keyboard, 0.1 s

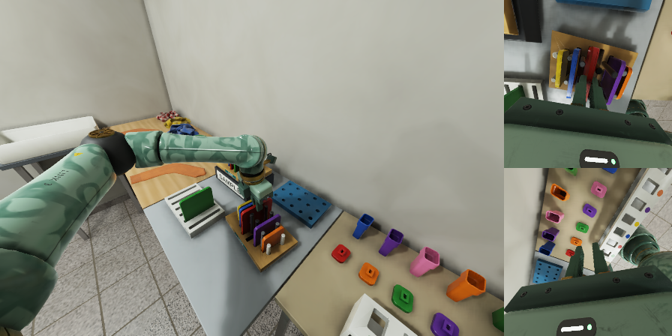R 411 248 128, 1 100 0, -16 0 -99, 18. L 18 406 374, 12 99 7, 56 -1 -83, 8. Base. Head 21 35. Camera 532, 0 57 82, 100 0 0

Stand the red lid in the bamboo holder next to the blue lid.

L> z15
